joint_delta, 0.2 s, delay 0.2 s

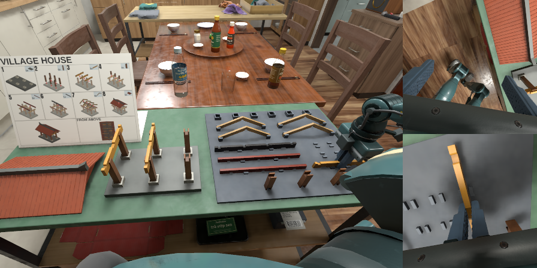R joints 72 106 -98 98 -89 65 -76, 253 -592 23, 0 0 -100, -93 37 0, 8. L joints 129 63 -112 107 -70 98 -103, 410 312 278, 1 1 -100, 58 -82 0, 110. Torso joints 315. Base. Head -26 43. Camera 104 -36 498, 66 -32 -68, -44 -90 0

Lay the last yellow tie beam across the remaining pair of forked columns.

R504516533513503537499493 B500500500
